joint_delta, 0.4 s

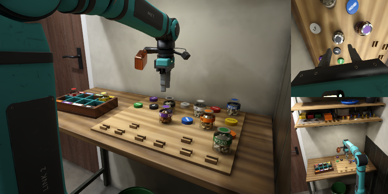R joints 2 -1 102 0 78 -98, 646 -19 123, 0 1 -100, -99 -10 0, 52. Camera -65 -295 331, 84 44 -31, 46 -89 -2

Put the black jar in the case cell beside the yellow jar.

R516505507495487486500
